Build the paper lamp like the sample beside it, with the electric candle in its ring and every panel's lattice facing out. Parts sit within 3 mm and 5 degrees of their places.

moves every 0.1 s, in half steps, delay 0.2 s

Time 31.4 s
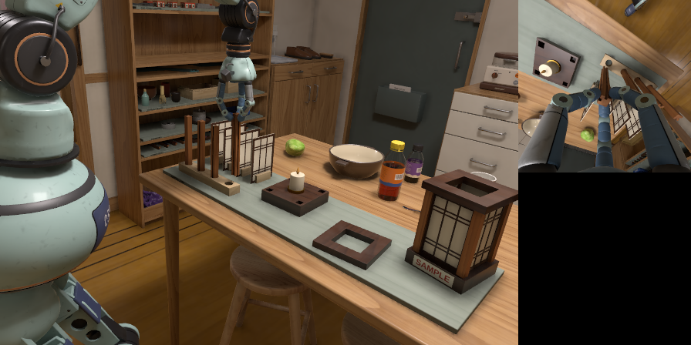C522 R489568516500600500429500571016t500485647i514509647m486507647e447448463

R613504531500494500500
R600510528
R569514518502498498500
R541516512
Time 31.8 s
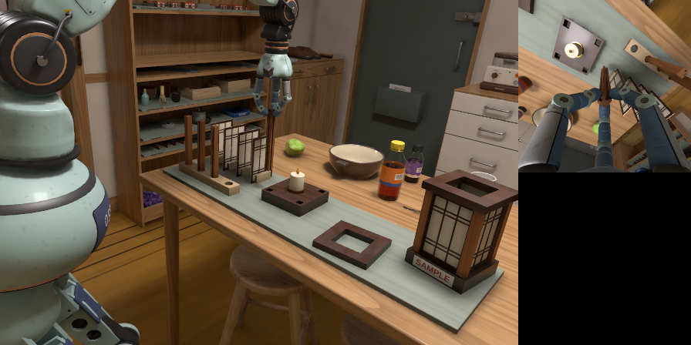C522 R510566523499600500427500568016t500486647i514509647m486508647e458459469

R517510505
hold
hold
R498500500
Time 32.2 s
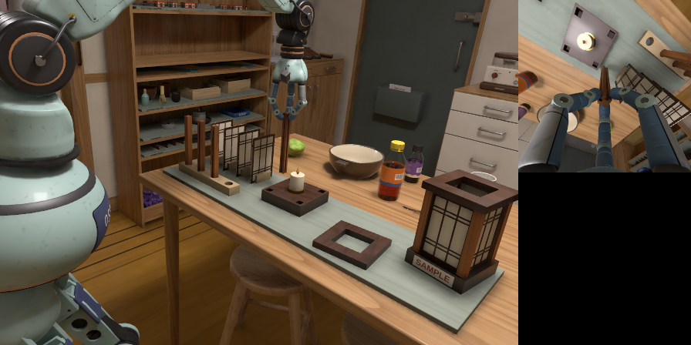C522 R521569526500600500426500567016t500486647i514509647m486508647e464467472

hold
hold
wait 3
R511500496498498500500
R524500489498498502500
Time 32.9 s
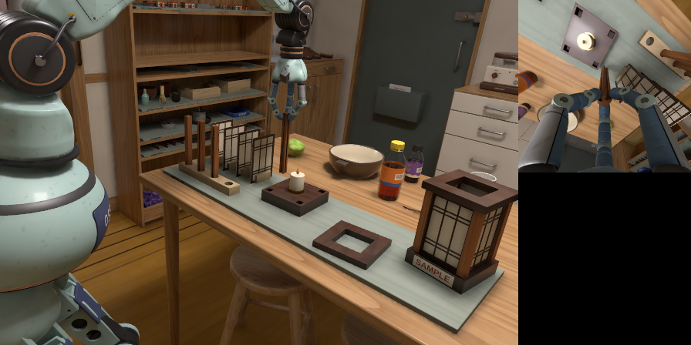C522 R521569526500600500426500567016t500486647i514509647m486508647e464467472

R532502485
R530504486500498502500
R522510487
R513512493498500500500
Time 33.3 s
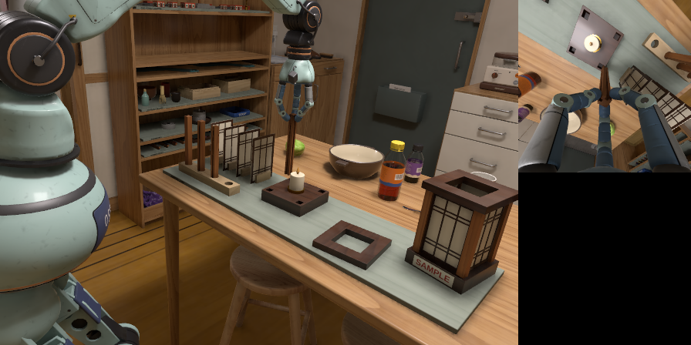C522 R526569524499600500425500567016t500486647i514509647m486508647e467469472

R507512496
R502512500
R500512500
R500514500
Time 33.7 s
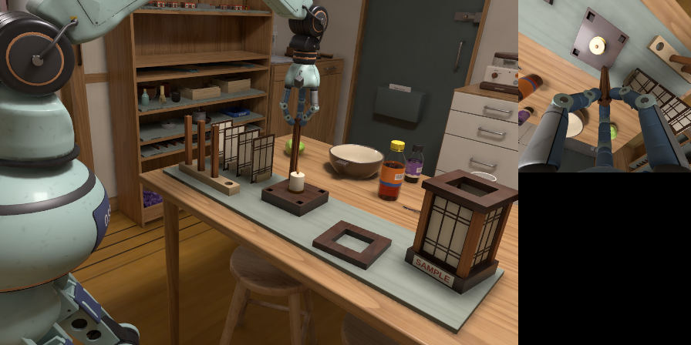C522 R528572522498600499425500566016t500486647i514509647m486508647e469472472

R500518500
R500522500
R500524500
R500522500
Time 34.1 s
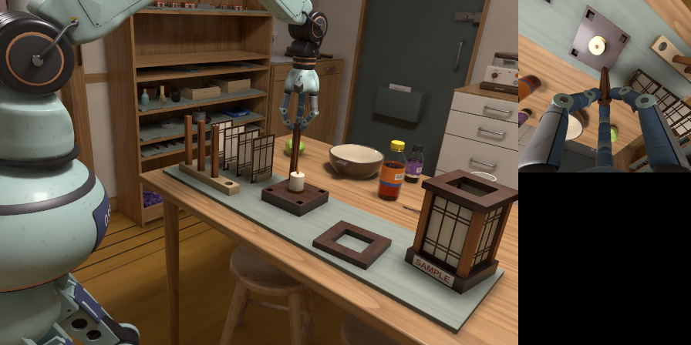C522 R528575522498600499425500566016t500486647i514509647m486508647e470473472

R500514500
hold
hold
Rt500499500i497499499m503499499
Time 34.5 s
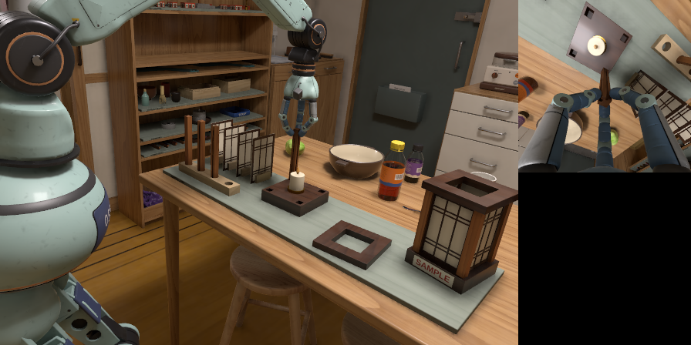C522 R528579522499600499425500566015t500486647i514509647m486508647e471475473

R500500500t500499500i499500500m501500500
R500488500t500498500i502501500m498501500
R498474500t500496500i504502500m496502500
R492462500t500490500i509505499m491505499
R478458501t500490500i509505499m491506499
R446468505i506503500m494504500
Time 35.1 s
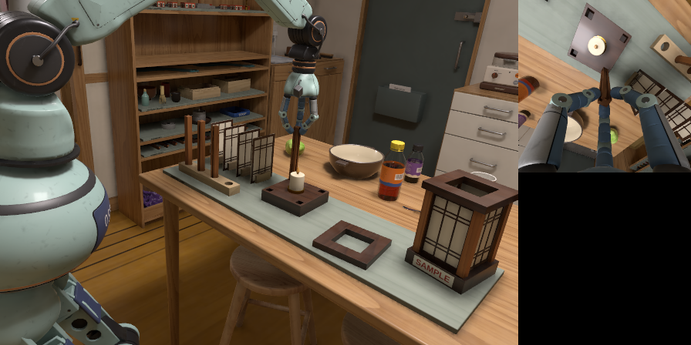C522 R528576522499600499425500566020t500483647i516510648m484509647e470474472

R414482508500502500500i503501500
R388492509502504500500
R375500510502506500500t500499500i500499500
R373504510500506500500
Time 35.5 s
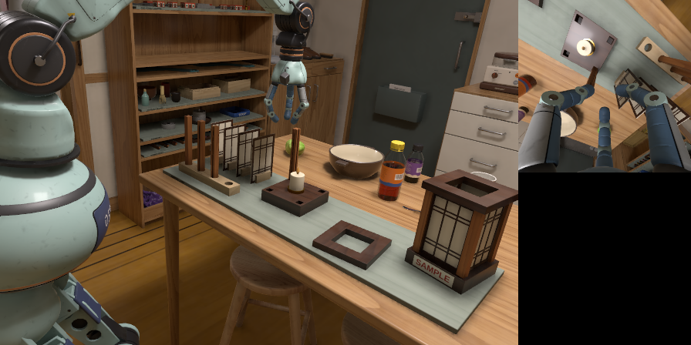C522 R517570523499600499426500567038t500474647i523514647m476513647e463464471

R375506510500504500500
R383508508500504500500
R397508507
R426506507500502502500
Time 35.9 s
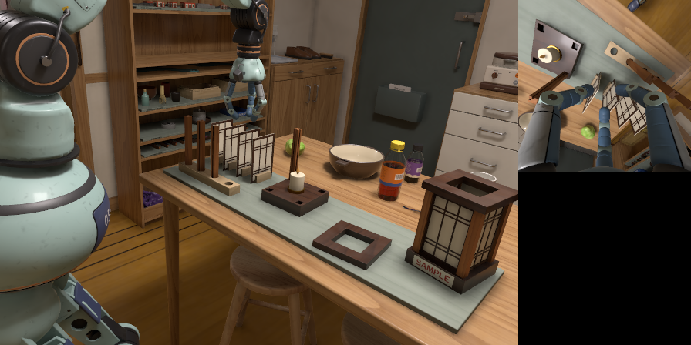C522 R493570525500600500428500570039t500473647i524514647m476514647e450453469

R456506505
R482502502
R496500499
R500500500
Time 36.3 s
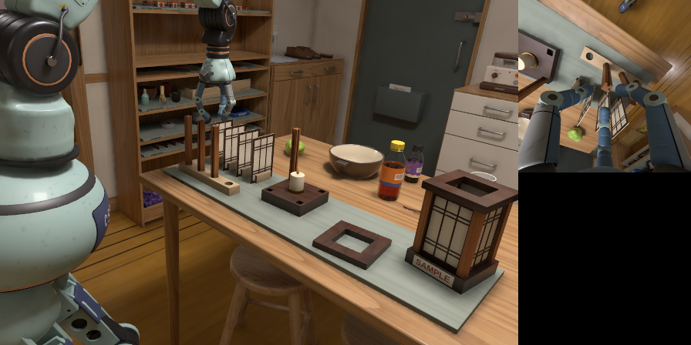C522 R473572526500600500430500571039t500473647i523513647m476514647e443449470

hold
hold
hold
hold
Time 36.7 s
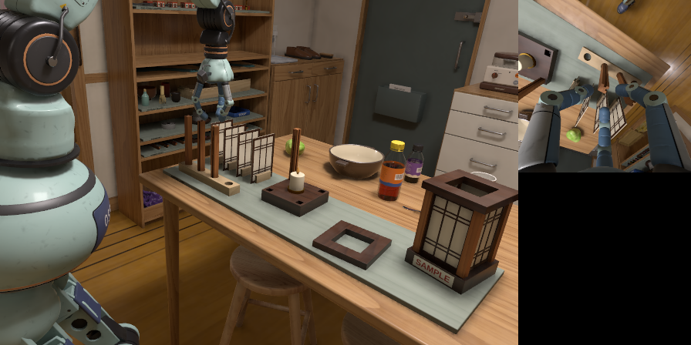C522 R472572526500600500430500571039t500473647i523513647m476514647e443449469

R500508500
R500518500
R500530498500502500500
R500536498
R500532500
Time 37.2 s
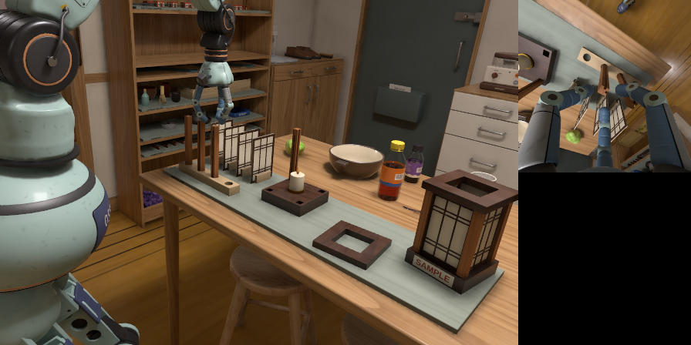C522 R472574526500600500430500571039t500473647i523513647m476514647e443450470

R500522500
R500512500
R500504500
hold
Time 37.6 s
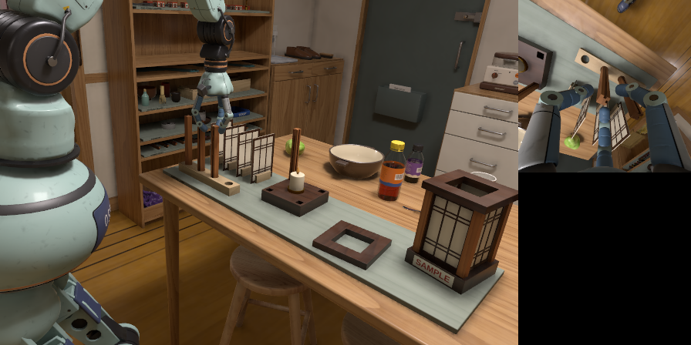C522 R472580525500600500430500572039t500473647i523513647m476514647e445453473

hold
Rt500503501i497499501m503499501
hold
Rt500503501
Rt500504501i498498501m502498501
Rt500505500i498498500m503498500
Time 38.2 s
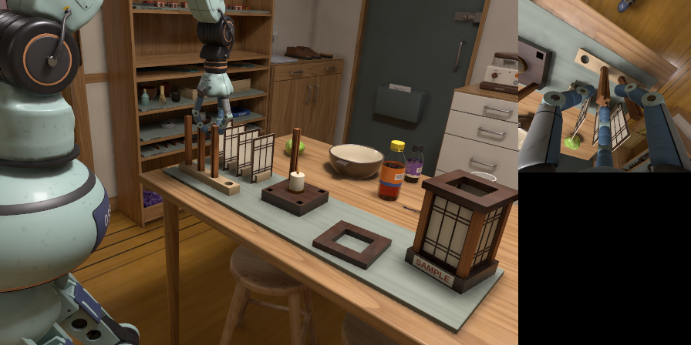C522 R472580526500600500430500572035t500475647i522513648m478513648e445453474

Rt500506499i497498500m503498500
Rt500507498i496498499m504498499
Rt500505499m504498499
Ri496498499m504498499
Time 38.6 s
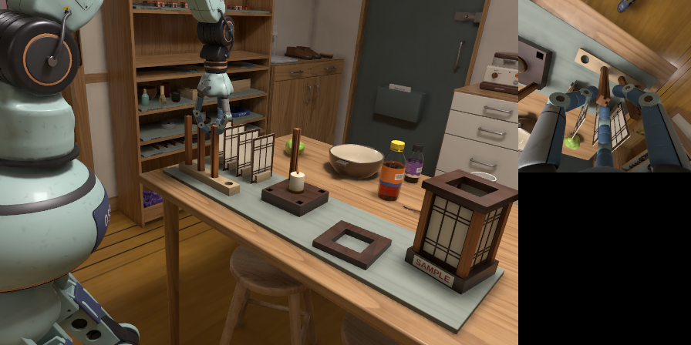C522 R472580526500600500430500572026t500481647i519511648m481511648e445453474

Ri496498499m504498499
Rm504498499
Ri497498499m504498499
R500498500i497498500
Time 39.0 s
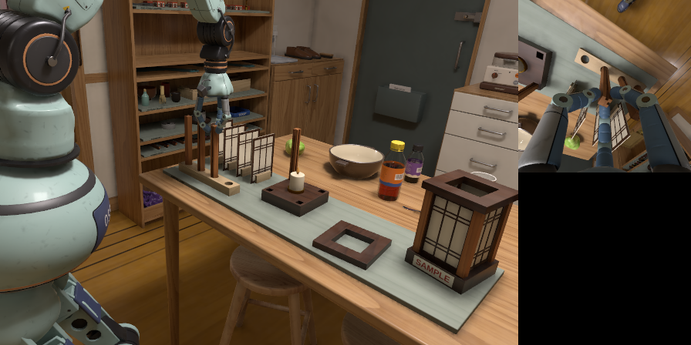C522 R472580526500600500430500572018t500485647i515509647m485509647e445453474

R500486500m503498500
R500472500i497499500
R500450500t500500499i495499499m504498499
R502432500i493499498m506497498
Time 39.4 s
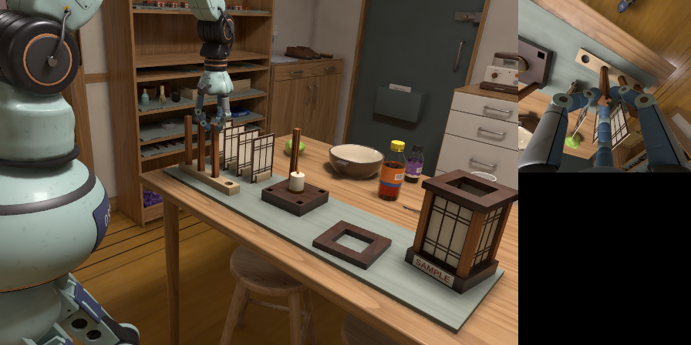C522 R472578526500600500430500572017t500484647i515508648m486508648e445453473

R511432496i493499497
R527444492
R560458483500498500500
R591468477
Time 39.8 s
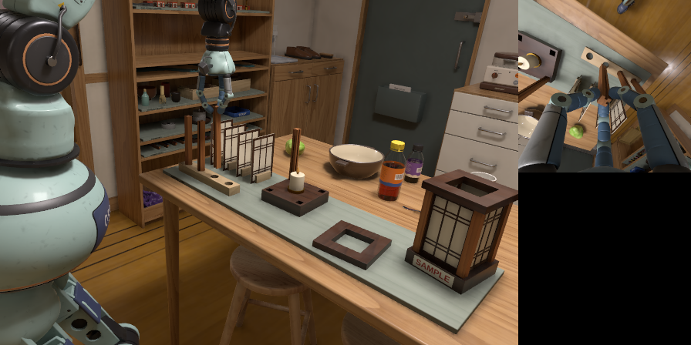C522 R473567525500600500430500572016t500484646i514508648m486507648e441447467

R610474471500498500500t500502500i497498498m503502498
R618474469t500503501i496498498m504503499
R618474469498496498500i495497498
R618474467t500503500i494498497m507501497
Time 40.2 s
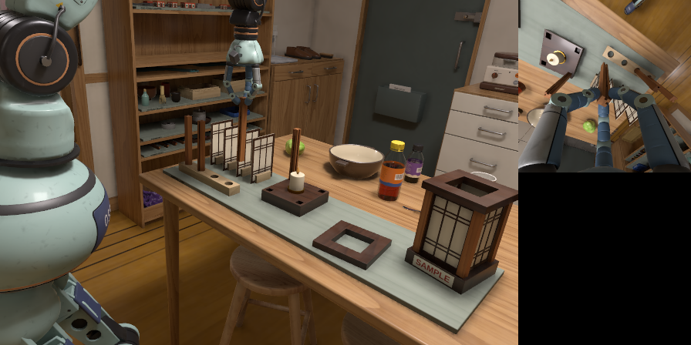C522 R494558520499600500429499571016t500484647i514507647m485507648e447448463

R618474467500498498500i493498497m507499497
R616476469500498500500t500501498i493499497
R612480470500496500500
R603490472
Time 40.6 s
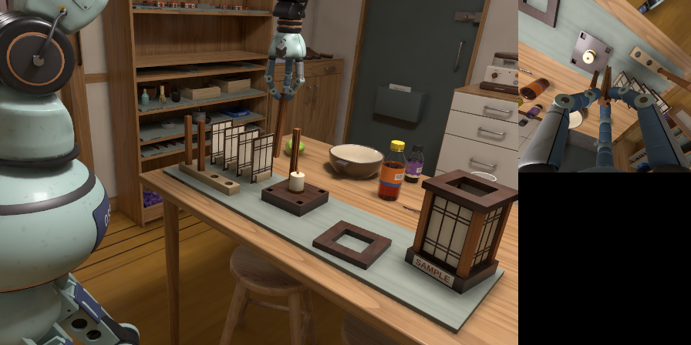C522 R520552514500600500428500569016t500486647i514507647m486510648e457454462

R572516481
R543542489
R518568496500498498500
R506580501
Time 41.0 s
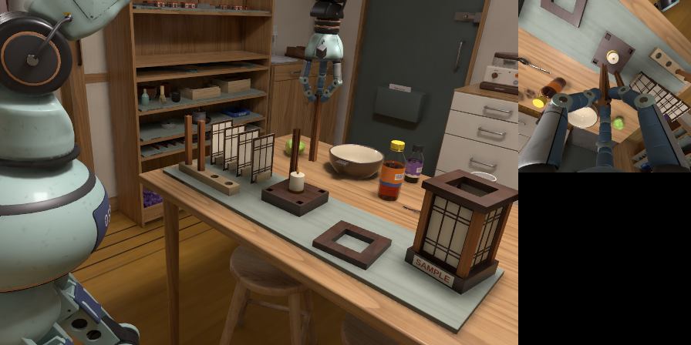C522 R539553509499600500426499568016t500485646i514507647m486510648e469465462

R500566500
R500542500
R500520500
hold
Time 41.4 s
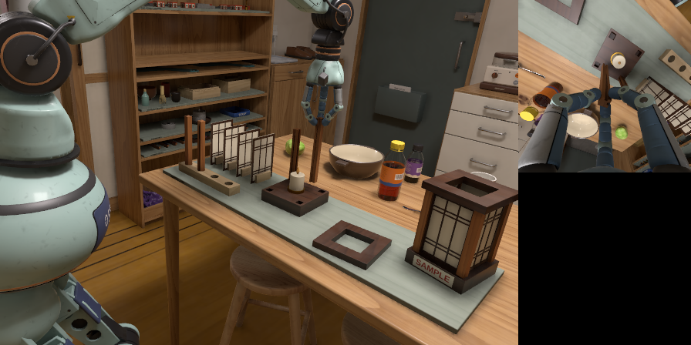C522 R541567509499600500426500567016t500485646i514507647m486510648e473471464

hold
hold
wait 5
R509500494502502500500
R518502490504506499500
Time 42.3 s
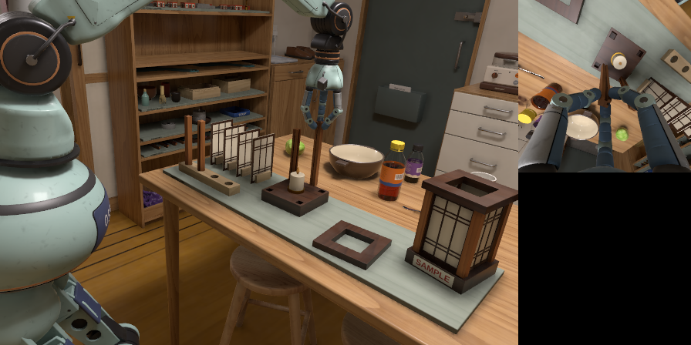C522 R541569509500600500426500567016t500485646i514507647m486510648e474472464

R524504487504510501500
R524506489504510501500
R517508492504508499500
R511510494
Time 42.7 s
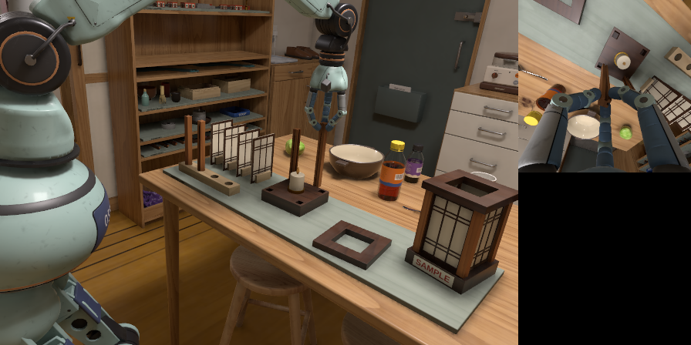C522 R543569507500600502428499569016t500485646i514507647m486510648e476473463

R505512497500502500500
R504512499
R500512500
R500512500
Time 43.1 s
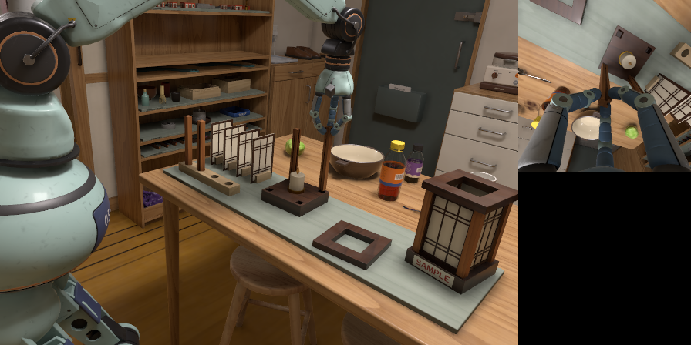C522 R547572506500600504432497573016t500485646i514507647m486510648e477476462

R500516500
R500522500
R500524500
R500522500
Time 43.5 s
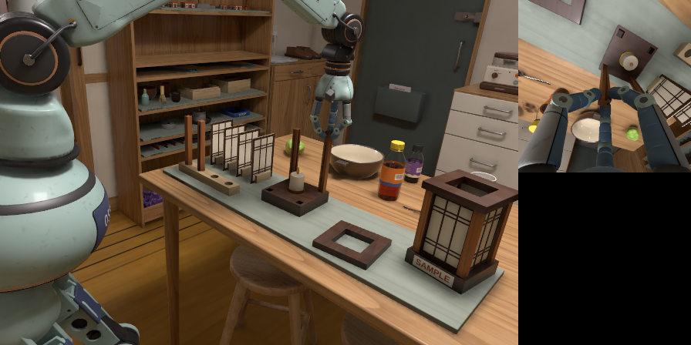C522 R547574506500600504432497573016t500485646i514507647m486510648e478477463

R500514500
hold
hold
Rt500499500i497500499m503499499
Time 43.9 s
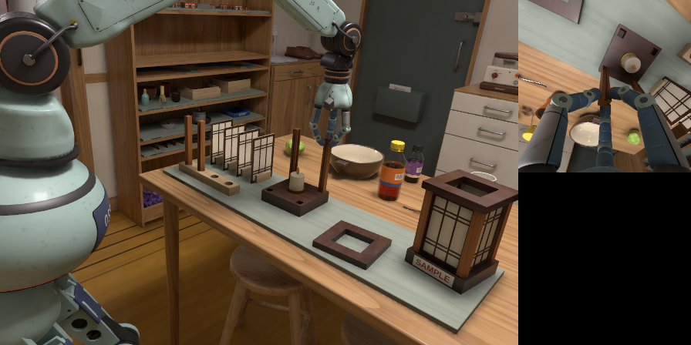C522 R547579506500600504432497573015t500485646i514507647m486510648e479479463

R500500500t500499500i499500500m501500500
R500490500t500498500i502501500m498501500
R498476500t500496500i504502500m496502500
R495462503t500490500i509506499m491505499
R485456507t500490500i509506499m491505499
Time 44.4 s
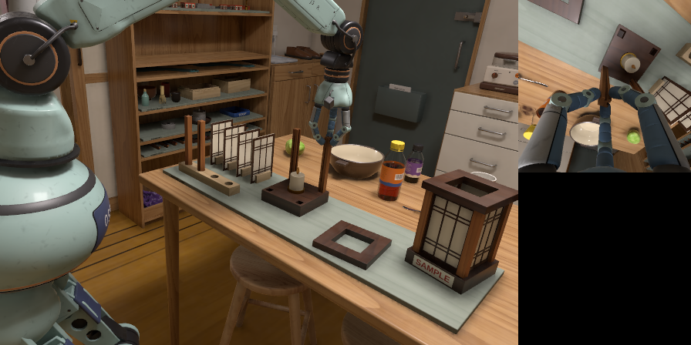C522 R547577505500600504432497573019t500484646i515508647m485510648e479478463

R459462517m494503499
R430472527i503502500
R405482536500498500500
R392490541498498500500m500499500
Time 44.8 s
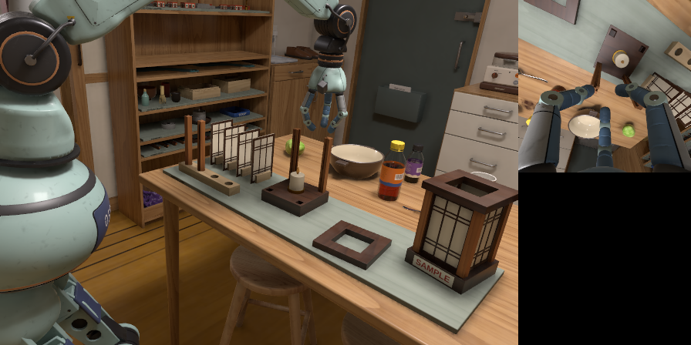C522 R540569508500600504432497573038t500474646i524513646m477514647e475472463

R386496542
R387498544498498502500
R387500544
R387502544498498500500
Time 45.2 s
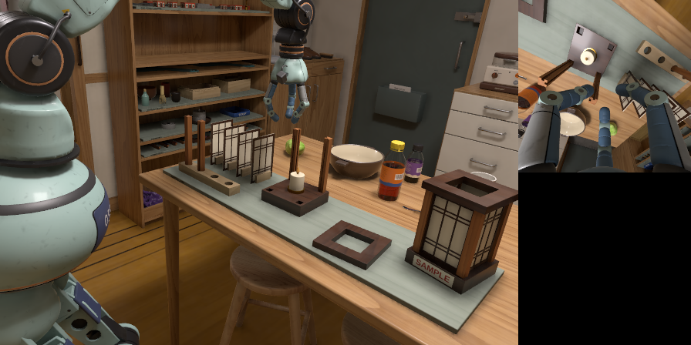C522 R517567517500600503431498572039t500473646i524514647m476514647e462460465

R386504542
R388506542498498502500
R387506544498498502500
R387508544
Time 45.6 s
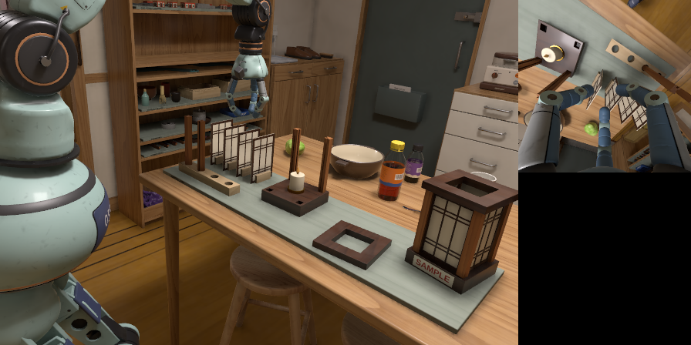C522 R492568526501600501430500572038t500473646i524514647m476514647e451453468

R398508540
R413510533
R441512523500498500500
R466514513
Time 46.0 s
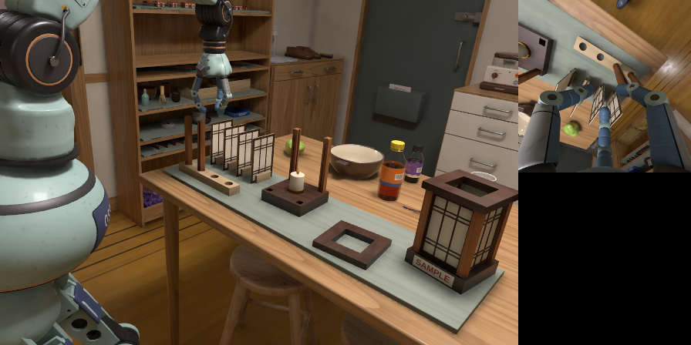C522 R468569534501600500430500571038t500473646i524514647m476514647e442451472

R485508507
R496502503500500502500
hold
hold
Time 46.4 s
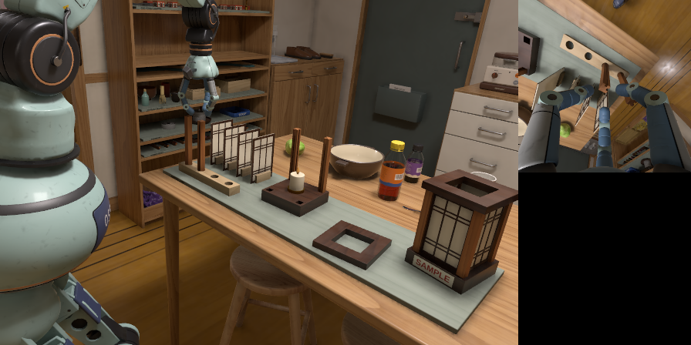C522 R461571537501600500429500570038t500473646i524514647m476514647e438451475

hold
R500500500
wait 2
R500508498
R500518498
R498528498
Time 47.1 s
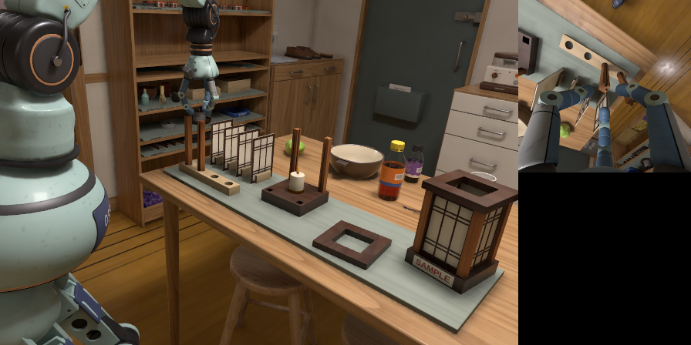C522 R461571537500600500429500571038t500473646i524514647m476513647e438451475

R497536496
R500532498500502500500
R500522500
R500512500500500500500
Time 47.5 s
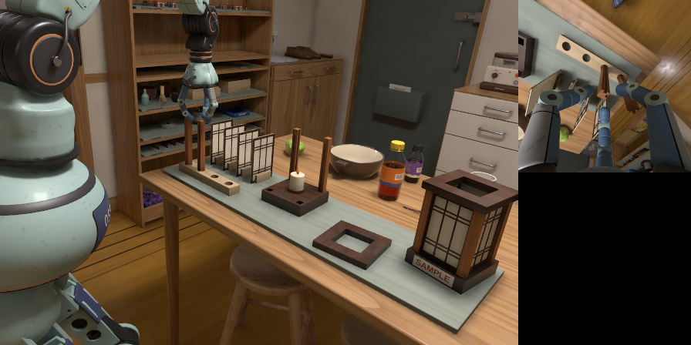C522 R461577536500600500429500571038t500473646i524514647m476514647e440453478

hold
hold
Rt500503502i497499501m503499501
Rt500503502
Rt500503501
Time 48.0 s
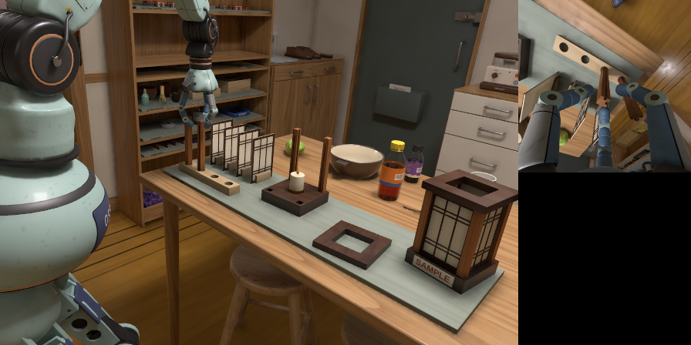C522 R461580536500600500430500571038t500473646i524514647m476513647e440455479

Rt500505500i498498501m502498501
Rt500505500i498498501m502498501
Rt500505499i498498500m502498500
Rt500506499i497498500m504498500
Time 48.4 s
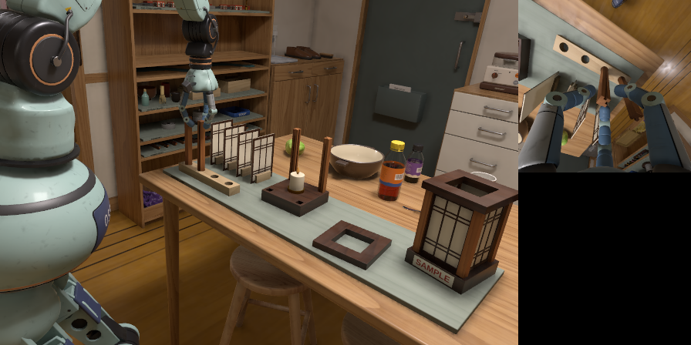C522 R461580536500600500430500571032t500477648i521513648m479512648e440455479

Rt500504499i496498500m504498499
Rm504498499
Ri496498499m504498499
Ri495498499m504498499
